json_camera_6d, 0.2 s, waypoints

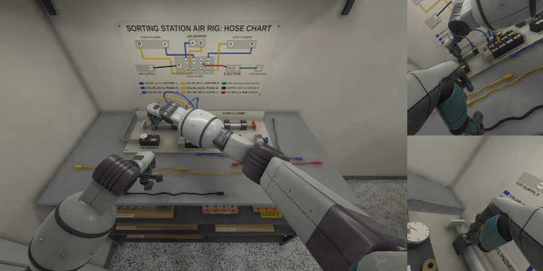R -281 -89 933, -21 40 89, -64 -75 18, 0, tips 22 54 152, 35 64 155, 8 63 154. L -209 161 654, 0 67 74, 10 74 -67, 35, tips 23 -20 140, 23 -96 142, 9 -54 93. Base. Head 0 45. Camera 665, 0 -71 -71
{"right": {"position": [-0.281, -0.089, 0.933], "rotation": [-0.740, 0.531, -0.413, -0.638, -0.748, 0.181], "gripper": 0.000, "thumb": [0.022, 0.054, 0.152], "index": [0.035, 0.064, 0.155], "middle": [0.008, 0.063, 0.154]}, "left": {"position": [-0.209, 0.161, 0.654], "rotation": [0.995, -0.071, 0.063, 0.095, 0.741, -0.665], "gripper": 0.035, "thumb": [0.023, -0.020, 0.140], "index": [0.023, -0.096, 0.142], "middle": [0.009, -0.054, 0.093]}, "base": [0.000, 0.000, 0.000], "head": [-0.001, 0.785]}

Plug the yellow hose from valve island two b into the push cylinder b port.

{"right": {"position": [-0.278, -0.084, 0.936], "rotation": [-0.741, 0.531, -0.412, -0.639, -0.746, 0.188], "gripper": 0.000, "thumb": [0.022, 0.057, 0.151], "index": [0.033, 0.060, 0.154], "middle": [0.009, 0.061, 0.153]}, "left": {"position": [-0.210, 0.162, 0.656], "rotation": [0.995, -0.071, 0.063, 0.095, 0.739, -0.667], "gripper": 0.035, "thumb": [0.022, -0.020, 0.140], "index": [0.023, -0.097, 0.141], "middle": [0.009, -0.054, 0.093]}, "base": [0.000, 0.000, 0.000], "head": [0.000, 0.785]}
